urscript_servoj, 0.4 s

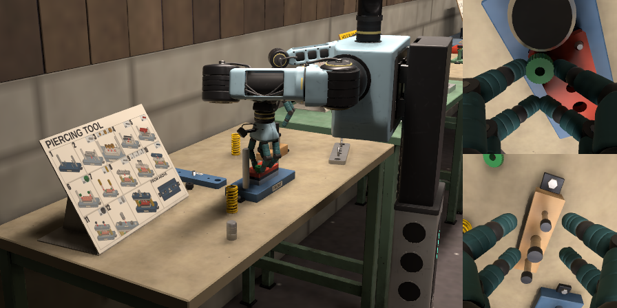R joints 81 82 -88 107 -93 83 18, 423 -399 119, 0 1 -100, -99 -13 0, 38, tips 19 -27 131, 19 27 131, -19 27 131, -19 -27 131. L joints 90 13 -105 109 -95 76 62, 340 -26 85, 0 0 -100, 82 -57 0, 19, tips 19 17 130, 19 -18 131, -19 -6 127, -19 6 127. Torso joints 740. Base. Camera -237 1608 665, 37 -88 -30, -92 -38 -1
servoj([1.4110, 1.4289, -1.5414, 1.8724, -1.6287, 1.4512, 0.3148]) # right
rq_move(168) # right
set_thumb([0.019, -0.027, 0.131]) # right
set_index([0.019, 0.027, 0.131]) # right
set_middle([-0.019, 0.027, 0.131]) # right
set_ring([-0.019, -0.027, 0.131]) # right
servoj([1.5688, 0.2265, -1.8251, 1.9016, -1.6619, 1.3340, 1.0828]) # left
rq_move(212) # left
set_thumb([0.019, 0.017, 0.130]) # left
set_index([0.019, -0.018, 0.131]) # left
set_middle([-0.019, -0.006, 0.127]) # left
set_ring([-0.019, 0.006, 0.127]) # left
set_torso([0.740])
set_base([0.000, 0.000, 0.0000])

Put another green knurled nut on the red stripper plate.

servoj([1.4109, 1.4271, -1.5416, 1.8706, -1.6289, 1.4512, 0.3147]) # right
rq_move(167) # right
servoj([1.6068, 0.2684, -1.8621, 1.9639, -1.6472, 1.2988, 0.1829]) # left
rq_move(245) # left
set_thumb([0.019, 0.012, 0.128]) # left
set_index([0.019, -0.007, 0.127]) # left
set_middle([-0.019, -0.007, 0.128]) # left
set_ring([-0.019, 0.008, 0.128]) # left
set_base([0.000, 0.000, -0.0003])
